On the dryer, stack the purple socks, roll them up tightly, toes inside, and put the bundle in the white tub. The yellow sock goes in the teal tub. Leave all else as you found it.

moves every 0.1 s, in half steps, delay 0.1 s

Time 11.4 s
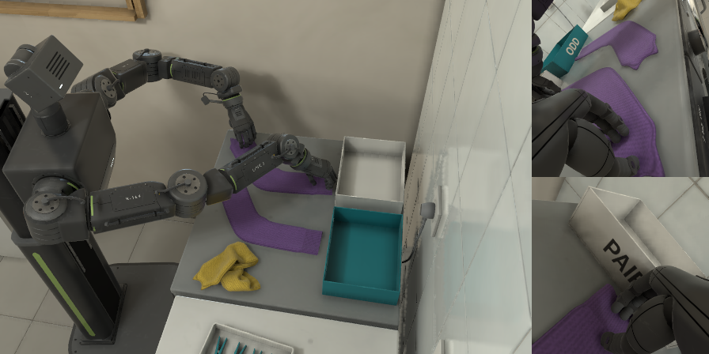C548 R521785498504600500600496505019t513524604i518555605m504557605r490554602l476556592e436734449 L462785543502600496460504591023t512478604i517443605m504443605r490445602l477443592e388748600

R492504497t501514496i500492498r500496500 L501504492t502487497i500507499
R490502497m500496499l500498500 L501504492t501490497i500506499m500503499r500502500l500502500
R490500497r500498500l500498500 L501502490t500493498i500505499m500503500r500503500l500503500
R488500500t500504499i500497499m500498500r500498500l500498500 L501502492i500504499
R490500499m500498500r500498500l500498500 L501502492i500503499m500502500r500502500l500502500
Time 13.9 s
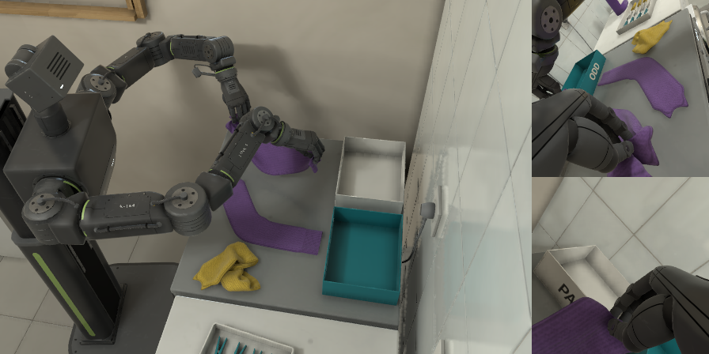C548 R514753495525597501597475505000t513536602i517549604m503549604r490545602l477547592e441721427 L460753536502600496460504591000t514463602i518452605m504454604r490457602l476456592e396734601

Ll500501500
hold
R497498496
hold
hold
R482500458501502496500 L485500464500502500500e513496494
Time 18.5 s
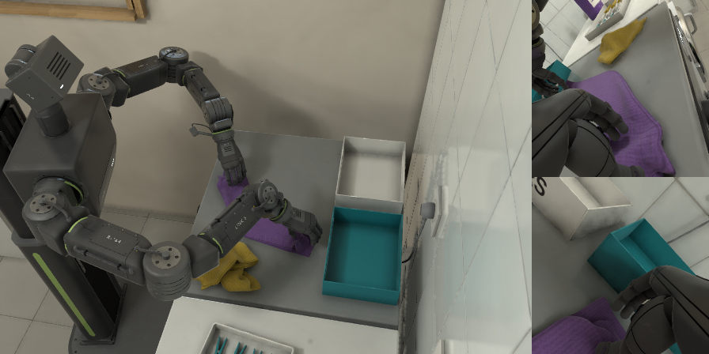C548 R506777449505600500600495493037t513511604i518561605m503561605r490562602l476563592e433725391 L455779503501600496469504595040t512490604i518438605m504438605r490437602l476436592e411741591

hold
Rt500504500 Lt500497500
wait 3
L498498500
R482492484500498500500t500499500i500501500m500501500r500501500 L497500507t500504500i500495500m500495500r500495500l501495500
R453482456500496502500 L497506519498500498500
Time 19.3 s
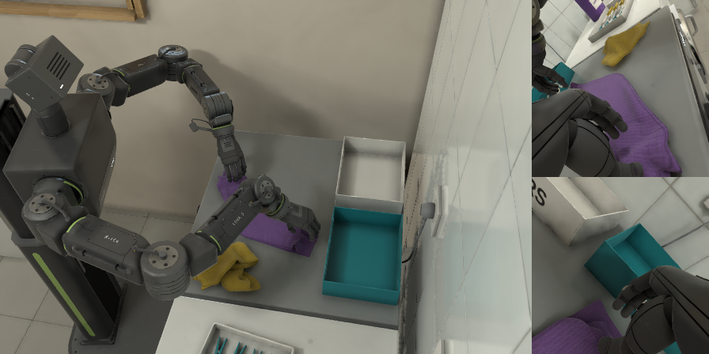C548 R505775449504600500600496494032t513517604i518562605m503561606r490562602l476564592e433723390 L455777503501600496469504595036t512485604i518437605m504437605r490436602l476435592e410740591

R425472430500492502500i500501500m500502500r500501500l500502500 L493514525496500499500t500505500i500495500m500494500r500495500
R409466414500490502500t500499500i500501500r500501500e429482399 L493524525495500497500t500504500i500496500r500496500l500497500
R404464409500490502500t500498500i500502500m500502500r500502500e415478397 L495530519i500498500r500498500
R404464407501490504500 L495536511498500498500
R404466407499490504500t500498500i500502500m500502500r500502500l501502500 L499534504t500496500i500502500m500501500r500503500l500502500
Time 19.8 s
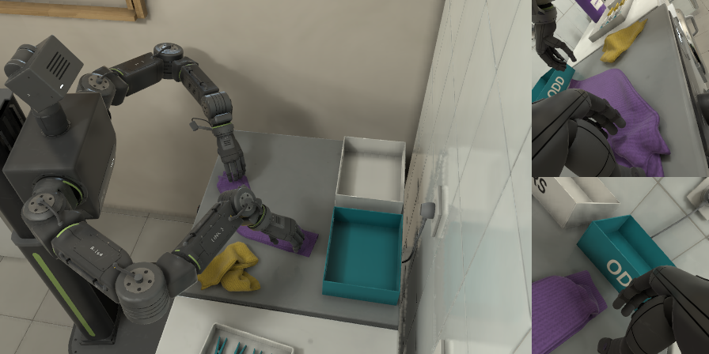C548 R490769434504600500600496499036t513515604i518564605m503564606r490564602l476566592e418720370 L455781508502600493469507595049t512491604i518430605m503430605r490430602l477428592e405741594

R402466407499490504500 L500524498t501490500i500504500m500502500
R402464407499490504500t500498500i500501500m500502500r500502500 L499512496t500495500i500505500m500505500r500505500l500504500
R402464409501490504500i500501500r500501500l500501500 L499506494498500500500t500496500i500502500m500501500r500505500l500505500
R404464409501490504500t500498500i500502500r500502500l500502500 L501506492t501490499i500504500m500502500r500505500l500505500
R404466409501490504500r500501500 Lt502484498i500507499m500503499
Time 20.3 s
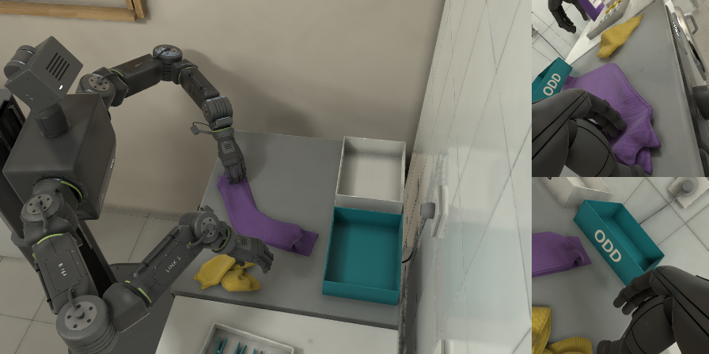C548 R473763417502600500600498505040t512513604i518565605m503566606r490566602l477567592e399719357 L455784507502600493469508595042t512488604i518434605m503433605r490435602l477433592e405742594

R404466409501490504500t500498500i500502500m500502500r500502500l500502500 L501506494498500498500t502483497l500502500
R404464409499488504500 L501506494t501486498i500507499m500504500r500503500l500503500
R421470424 L501504494498500498500t500492498i500506499m500504500r500504500l500504500
R449480453 L499504494t500494499i500506499m500504500r500505500l500505500
L501504496498500500500i500506499m500504500r500505500l500505500
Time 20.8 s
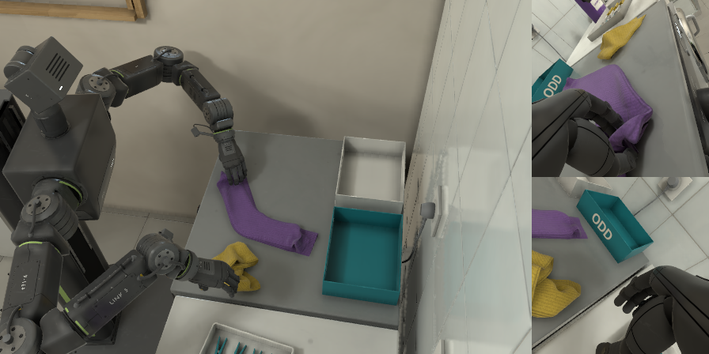C548 R454756398501600500599499513044t512511604i518567605m503568606r490568602l477570592e371720349 L455785506503600491469509595018t514471602i518441604m504439604r490440602l477438592e406743593

L501504496t500496499m500503500
L501502496498500500500i500504500r500503500l500503500
L499502496t500497500i500504500m500502501r500503500l500502500
L499502496t500497500m500502501l500502500
L499504494t500496500i500504500r500502500l500502500
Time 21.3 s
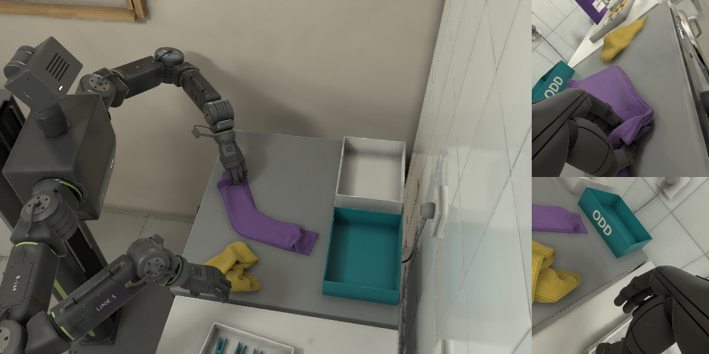C548 R451755396500600500599500513044t512511604i518567605m503568606r490568602l477570592e367721349 L456785504503599489469511594008t514467601i518447604m504445604r490446602l477444592e407744592

L499504494500500498500t500495499i500504500m500502500r500503500l500503500
L499504496i500504499m500502500l500503500
L499502496500500500500t501494498i500504499m500502500r500503500l500503500
L500500498502500502500m500502500
L501496496509498507500r500502500l500502500
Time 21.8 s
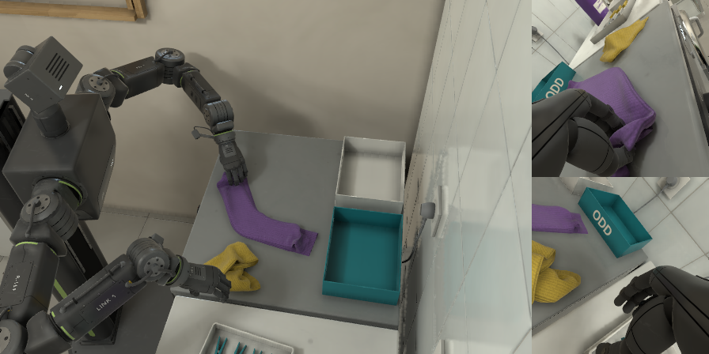C548 R451755396500600500599500513044t512511604i518567605m503568606r490568602l477570592e367721349 L456785503504599489469512594005t513466602i518450604m504448604r490450602l477448592e407744592

L503486492520496513500t501493498e539486476
L506478485529492518500i499505499m500502500
L507470481537492521500r500501500
L508472475541492520500l500501500e580468436
L510476468543496520500t501492497i500506498m500503499r500502500e586452425
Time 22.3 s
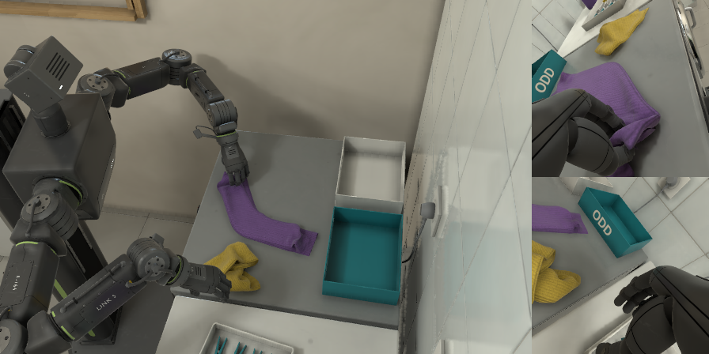C548 R451755396500600500599500513044t512511604i518567605m503568606r490568602l477570592e367721349 L457782502495600503466495594005t513466602i517449604m504448604r490451602l477450592e415742587

L511484464545498520500l500501500e587436417
L513490462547500518500e582426411
L515494462547500518500m500502500e577420400
L514500460547500516500e569422389
L516508459545500516500l500501500e559430387
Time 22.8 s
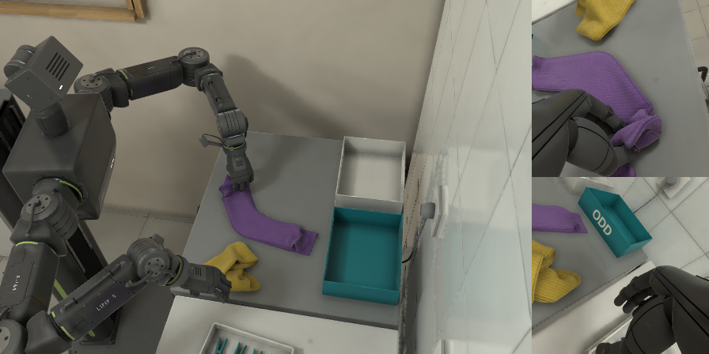C548 R451755396500600500599500513044t512511604i518567605m503568606r490568602l477570592e367721349 L459779495479591537468458585004t513466603i518450604m504449604r490453602l476451592e435727565

L516516459540500514500t501491497i500506499e546440382
L513516464527500508500e531450405
L510512472508502497500m500502499r500501500e514456445
L505506481486504488500t501492497e499462494
L503500490471504480500t500497499i499503499m500501500r500498500l500498500e488468532
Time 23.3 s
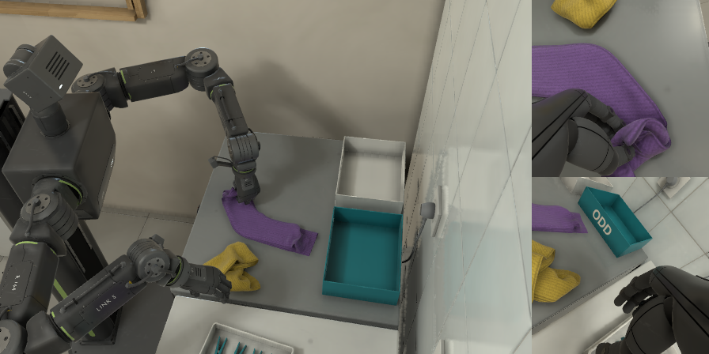C548 R451755395500600500599500513044t512511604i518567605m503568606r490568602l477570592e367720349 L462782487474579555471439574004t513466603i518450605m504450604r490453602l476452592e441716549

L499498496460504477500t500505501i500498500m500498501r500494500l500494500e482480555
L498498500456502478500t499508501i500497500m500497501r500494500l500494500
L496500503455502480500t500510501i500495500m500496500r500494500l500494500
L497500505453500482500t500509501m500497500l501496500
L497500507453500482500t500508500i500496500m500497500r500496500l501496500
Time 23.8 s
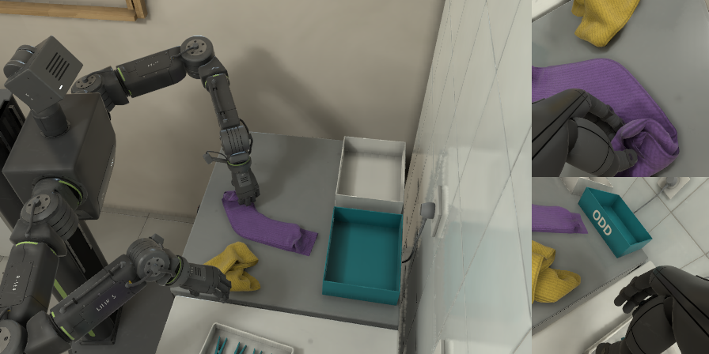C548 R451755396500600500599500513044t512511604i518567605m503568606r490568602l477570592e367720349 L463782486487593534466463587014t513473604i518447605m504447605r490447602l476445592e438714559

L497500507453500482500t500506500
L495500507457500484500t500506500i500497500m500497500r500496500l500497500
L497498505462500485500
L498490502472500490500t500504500i500498500m500497500r500497500l500497500
L498482500485500494500t500502500
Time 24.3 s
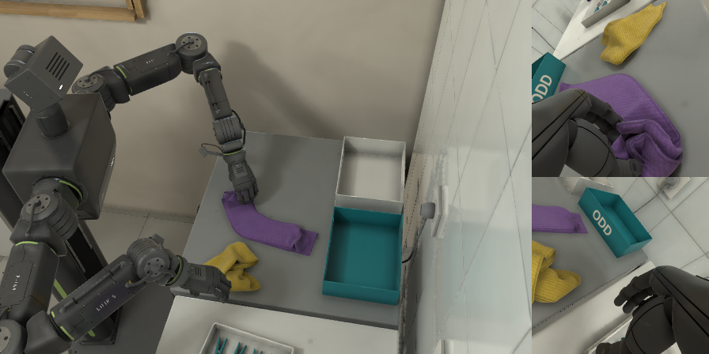C548 R451755396500600500599500513044t512511604i518567605m503568606r490568602l477570592e367720349 L463782485499600501464499593029t513483604i518442605m503443605r490441602l477441592e429722575

Re504500499 L497472505t500504500i500496500m500496500r500496500l500496500e493484509
L493462511500500500500t500501500
L494464513t500499500m500497500
R496498503 L493474511l500499500
Lt500498500
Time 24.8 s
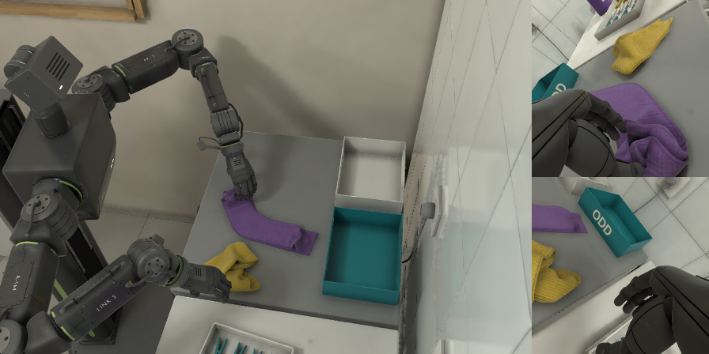C548 R451755396500600500599500513044t512511604i518567605m503568606r490568602l477570592e367720349 L463777486501600497464503593035t513486604i518438605m503438605r490437602l477436592e428719578

hold
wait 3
L498500502
R499498504 L499500506
hold
hold
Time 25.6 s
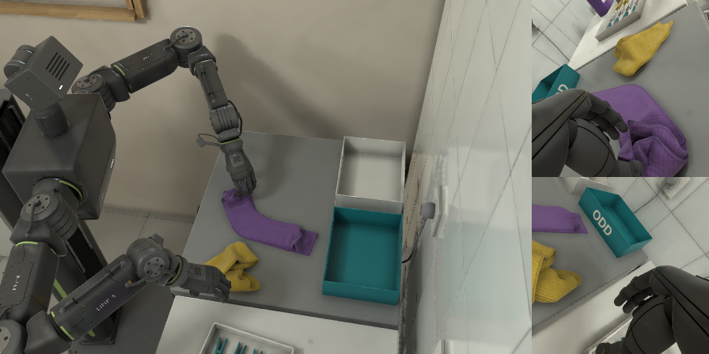C548 R451755396500600500599500513044t512511604i518567605m503568606r490568602l477570592e367720349 L462776487501600498464503593034t513484604i518438605m503438605r490437602l477436592e427718578

hold
hold
L486504518489496493500t500503500i500496500m500496500r500496500l500496500
L477510534476492489500m500497500r500497500
L473522536474492490500t500504500m500497500r500497500l500496500
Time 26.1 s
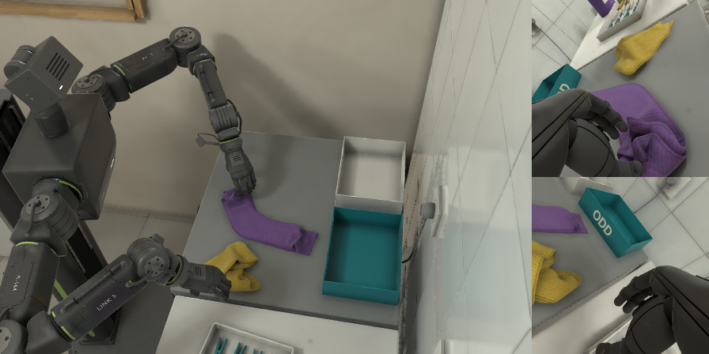C548 R451755396500600500599500513044t512511604i518567605m503568606r490568602l477570592e367720349 L461776489503600493462508592038t513486604i518435605m503435605r490435602l477433592e424720582

L480534527481494493500t500501500l500499500
L488544514489498495500
L494544503t500497500i500503500m500503500r500503500l500502500
L500532498t500496500i500502500m500501500r500506500l500506500
L499518496498500498500t500491499i500504500m500502500
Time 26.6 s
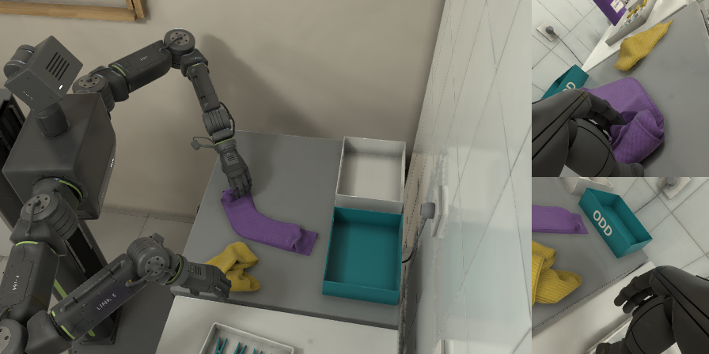C548 R451755396500600500599500513044t512511604i518567605m503568606r490568602l477570592e367720349 L459783492507598484461518590038t513486604i518435605m503435605r490435602l477433592e419725587

L499508496496500499500t500496500i500503500m500504500l500502500
L501508494i500501500m500501500r500503500l500503500
L503506493494500499500t501492499i500504499m500503499r500503500l500503500
L503506492492500497500t501487497i500507499m500504499r500503500l500504500
L503506493491500495500t501487497i500507499
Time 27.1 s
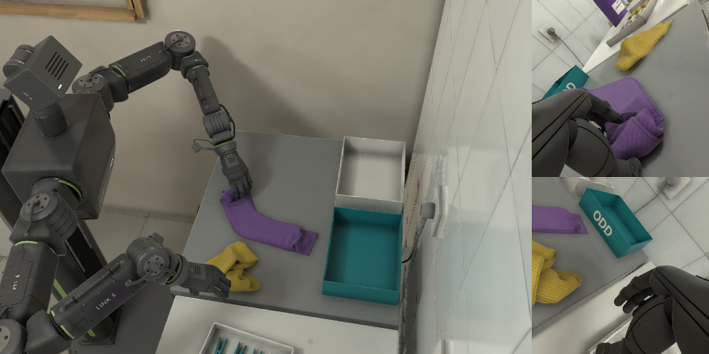C548 R451755396500600500599500513044t512511604i518567605m503568606r490568602l477570592e367720349 L459784491508598481461520590028t513479604i518440605m503438605r490441602l477440592e419727587

L501504494489500495500t501490498i500506500m500504500r500503500l500503500
L501500496489500495500t501494499i500505500m500504500r500503500l500503500
L499498496489500495500t501495499i500505499r500504500l500504500
L501500496489500495500t500495499i500505499m500504499r500504500l500504500
L501500496489500495500t500495499i499505499m500504500r500504500l500504500
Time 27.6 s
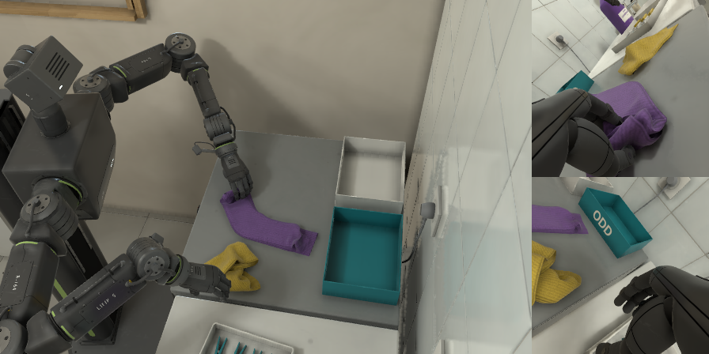C548 R451755396500600500599500513044t512511604i518567605m503568606r490568602l477570592e367720349 L460785489511596474462528588010t513468601i518446604m503445604r490446602l476445592e418730587

L501500496491500495500
L499498496t501495499i499505499m500503500r500502500
L499496496504500501500t501494498i500506499m500503499r500502500l500502500
L499492496515500506500m500503499r500503500
L501486494528502510500t501493498m500503499l500502500
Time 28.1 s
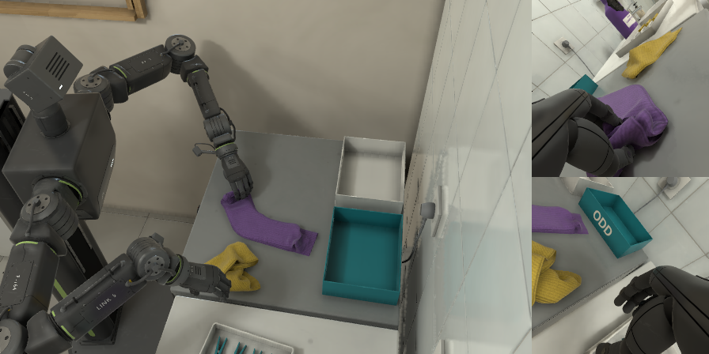C548 R451755396500600500599500513044t512511604i518567605m503568606r490568602l477570592e367720349 L461784488512595472462531587008t513467602i517448605m503447605r489449603l476448592e418731587

L501482492536502513500i500506498m500504499e543450462
L501478492543502516500e549446450
Re502500502 L501478492545502516500t501492497i500507498r500501499l501501500e551444444
L503478490545504516500
L504478485545504516500r500501500
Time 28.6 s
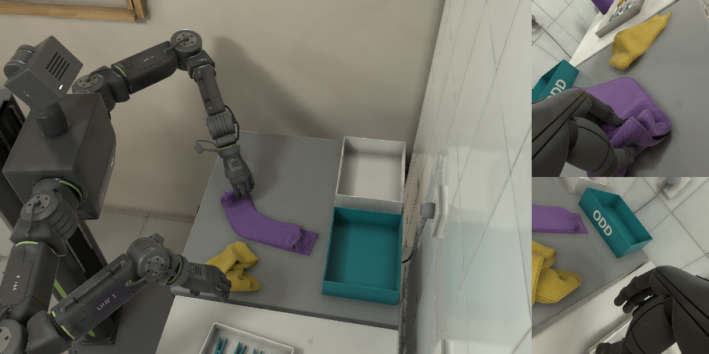C548 R451755396500600500599500513044t512511604i518567605m503568606r490568602l477570592e367720349 L461781488502600498462503592007t513468603i518449605m503448605r489452602l477450592e426722580

L507480479545504516500t501491497m500503499r500501500l500501500
L508482471547504516500
L511486464547504516500
L513488462545504516500m500503499r500501500
L513496462545502516500
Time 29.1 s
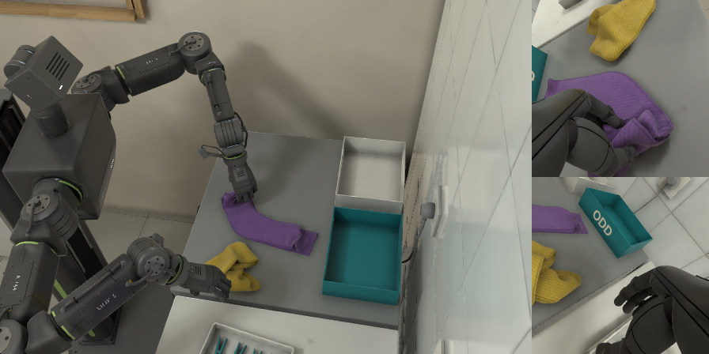C548 R451755396500600500599500513044t512511604i518567605m503568606r490568602l477570592e367720349 L463778483490594533467465588007t514468603i518450605m503449604r489452602l477451592e438712558

L511502462545502516500l500501500e529474377
L511510462545500516500r500501500e521474368
L511514462542500514500t500490496i499506498e511474367
L511518464532500510500e506488384
L510518470519500505500e500492413
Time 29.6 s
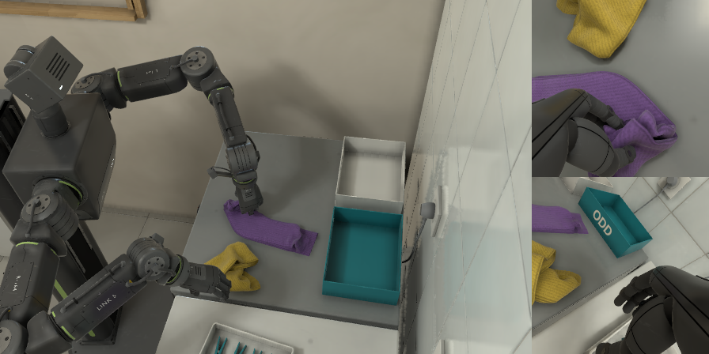C548 R451755396500600500599500513044t512511604i518567605m503568606r490568602l477570592e367720349 L465779475480577560473437573006t513468603i517450604m503449604r489453602l477452592e442708532

L507512481498500498500e499494466
L505506489479500493500e498492516
L501502496466500487500t500494498i500503499m501502500r500499500l500498500
L500500500460500486500t500502500i500499500m500498500r500495500l500494500
L498500500457500484500t499509502i500494501m500495501r500492500l500492500
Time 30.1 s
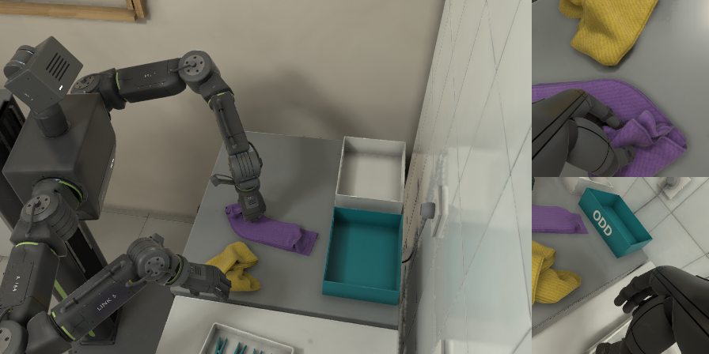C548 R451755396500600500599500513044t512511604i518567605m503568606r490568602l477570592e367720349 L467781472484585550470447579008t513469603i517449605m503449605r489451603l477450592e442706534

L498502500455500484500t499508502i500496501m500496501
L498502500453500484500t499511501i501493500m500494500r500492500l500493500
L498504500454500486500t500504500i500498500m500498500r500497500l500497500
L498502502454498486500t500506500i500494500m500495500r500494500l500493500e488520568
L498496502455498484500t501501500i500498500m500498500r500498500l500497500
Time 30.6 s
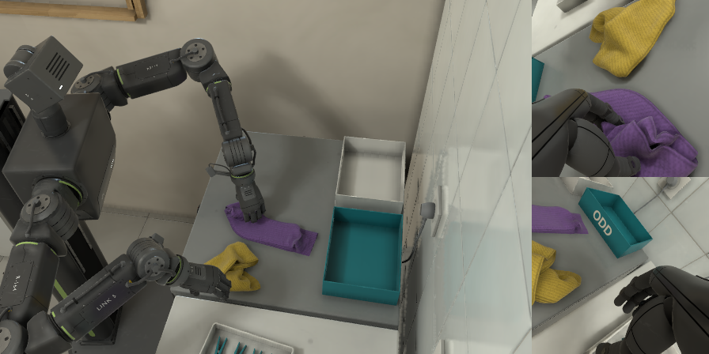C548 R451755396500600500599500513044t512511604i518567605m503568606r490568602l477570592e367720349 L467783471493598521466478592025t512480605i517443605m503442605r489442603l477441592e440709550

L497468507456498486500t500506500i500493500m500493500r500493500l500493500
L493444509460500488500t500506500i500493500m500493500r500494500l500493500
L495448511471500492500
L497468507
hold
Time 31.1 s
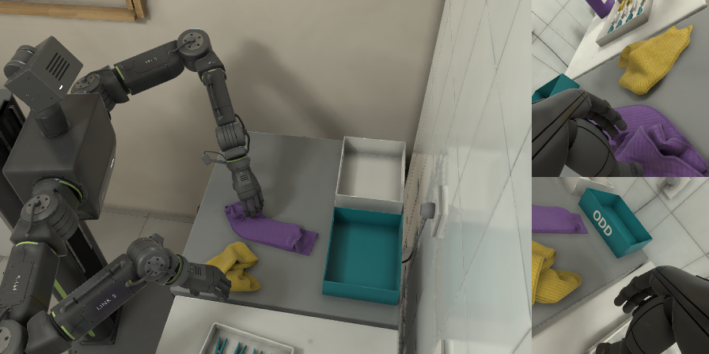C548 R451755396500600500599500513044t512511604i518567605m503568606r490568602l477570592e367720349 L467776471501600497465504594040t512486605i517434605m503434605r489434603l477432592e436710561

L498496500
hold
hold
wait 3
L486498526491496495500t500503500i500498500m500498500r500497500l500498500
L473498550483492492500
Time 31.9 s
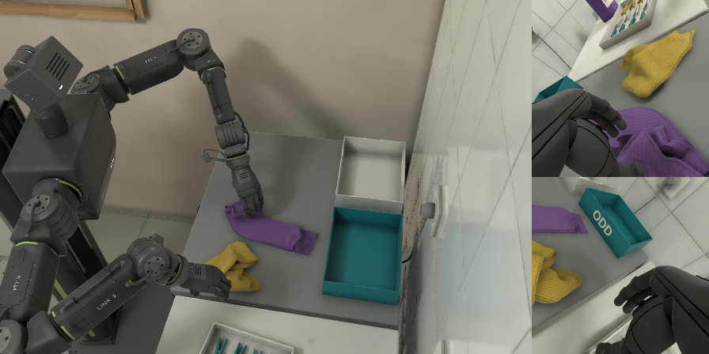C548 R451755396500600500599500513044t512511604i518567605m503568606r490568602l477570592e367720349 L467775471501600495465505593041t512487605i517434605m503434605r489434603l477432592e435710563

L464502562479492491500t500504500i500496500m500496500r500496500l500497500
L465512555479494491500
L475530538i500498500
L486544518t501500500i500501500m500501500r500500499
L495548507i500501500m500501500
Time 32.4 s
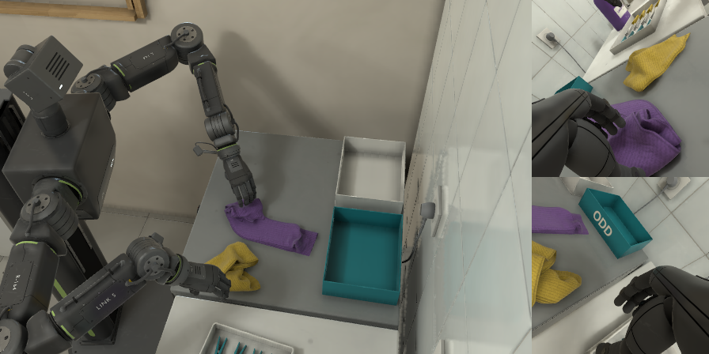C548 R451755396500600500599500513044t512511604i518567605m503568606r490568602l477570592e367720349 L462777480508598483461519590049t512491605i518430605m503430605r489430603l476428592e428716577

L498544500498498500500t500497500i500503500m500503500r500503500l500501500e505528495
L500530498496500499500t500496500i500502500m500501500r500506500l500506500
L499516496t500491499i500504500m500502499
L499508496495500497500t500496500i500504500m500504500l500502499
L501510494493500497500i500502500m500502500r500503500l500503499
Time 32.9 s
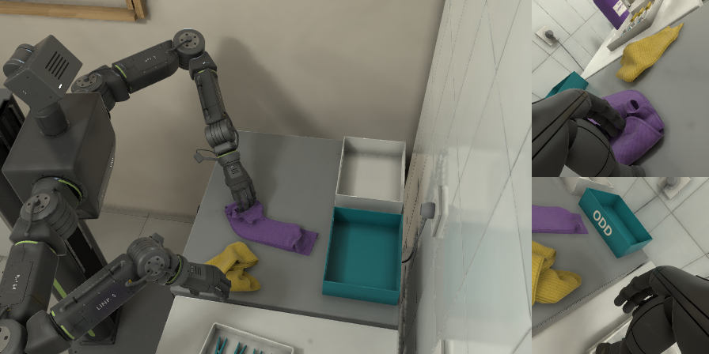C548 R451755396500600500599500513044t512511604i518567605m503568606r490568602l477570592e367720349 L462783480508598481461521590042t512487604i517433605m503433605r489435602l477434592e429720576

L503508493492500497500t501493500i500505500m500503500r500504500l500504500
L503508495492500497500t501490499i500505500m500503500l500505500
L503510495489500495500t501486498i500507499m500504499r500503500
L503508495487500494500t501487497i500508498m500505499r500504500l500504500
L503506493485500494500t501490498i500508499m500505500r500504500l500504500
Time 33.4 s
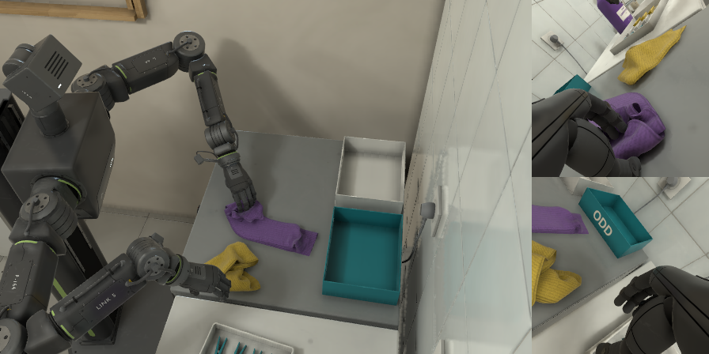C548 R451755396500600500599500513044t512511604i518567605m503568606r490568602l477570592e367720349 L462784479510597476462525589028t513478603i517439605m503437605r489440602l476438592e428722577

L501502496485498494500i500507499m500505500r500504500l500504500
L499502496485498494500t500496499m500504500r500504500l501504500
L500502498485500492500t500496499i500505499m500504500r500504500l501504500
L501502496485500492500t500496499i500505499
L501502496485500494500m500503500r500503500l500503500
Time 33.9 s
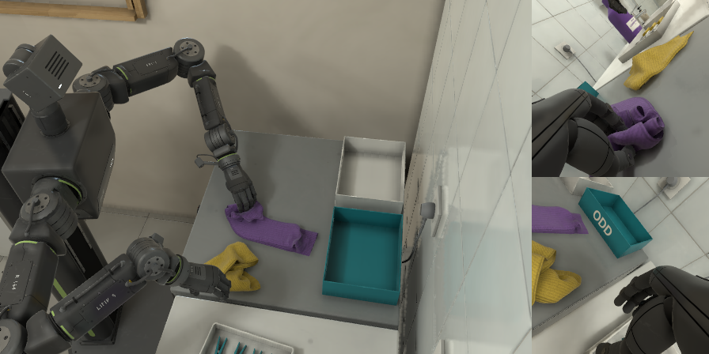C548 R451755396500600500599500513044t512511604i518567605m503568606r490568602l477570592e367720349 L463784477515593465463538585010t514468601i518447604m503445604r489446602l477445592e425731580

L501502496487500494500t500496500i500504500m500503500r500503500
L500502498487500494500t500496499i500504500l500502500
Lt500495499m500502500r500502500l500502500
Lt500495499i500505499m500503500r500503500l500503500
L500502498
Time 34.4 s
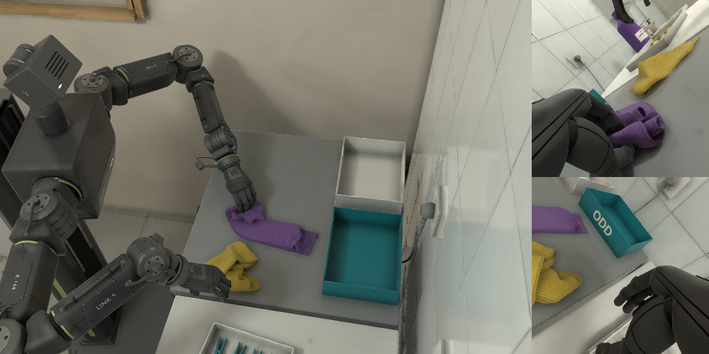C548 R451755396500600500599500513044t512511604i518567605m503568606r490568602l477570592e367720349 L464784476518589458465546581006t514466602i518449604m503448604r489450602l477448592e422736581

L500502498498500500500t500494498i499506498m500503499l500502500
Lm501503499r501502500l500502500
Lt500493497m501503499
Li500506499r500502500
Lt500493498
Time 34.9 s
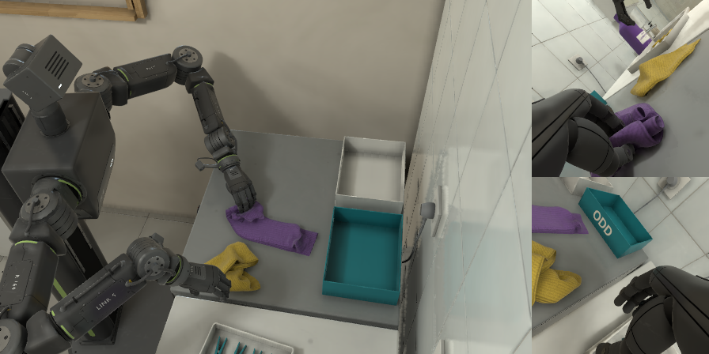C548 R451755396500600500599500513044t512511604i518567605m503568606r490568602l477570592e367720349 L464784476519588457465547581004t514466602i517450605m504449604r489452602l477451592e422737581

hold
Li500506498m500503500l500501500
Lt500492497i500507498m500504500r500502500
L500498500505498503500m500504499
L502490498514496512500l500501500
L503480495525494523500t500491497i500508498r501502500l500501500
L503474493534494527500
L503470495537492531500m500504499l500501500
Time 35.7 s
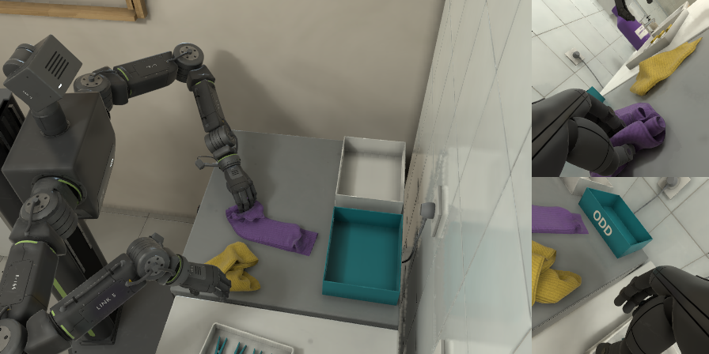C548 R451755396500600500599500513044t512511604i518567605m503568606r490568602l477570592e367720349 L464783476512593464460537584004t514466603i518451605m504451605r489454603l477453592e427727578

L503470495539492531500t500490496r500502499
L503470495537492531500l500501500
L503470495537492531500i499508497
L503472493535492531500
L503476493535490533500
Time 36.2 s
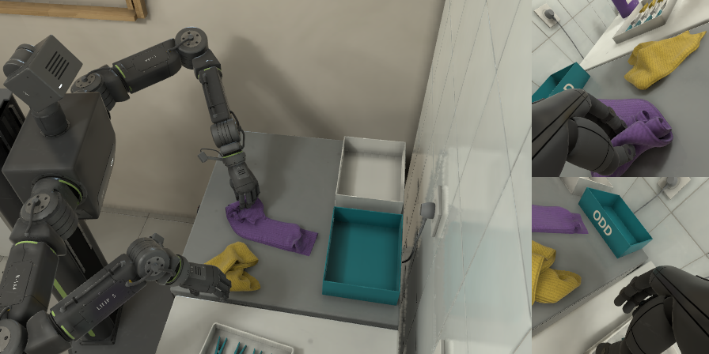C548 R451755396500600500599500513044t512511604i518567605m503568606r490568602l477570592e367720349 L465778476494599488451508587003t514467603i518451605m504452605r490456602l477454592e433712568

L503480493535490533500m500503499e523466434
L505482493535488533500t501489496
L505484491533488534500r500501500
L505484491533490534500m500503499l500501500
L505488491533490534500
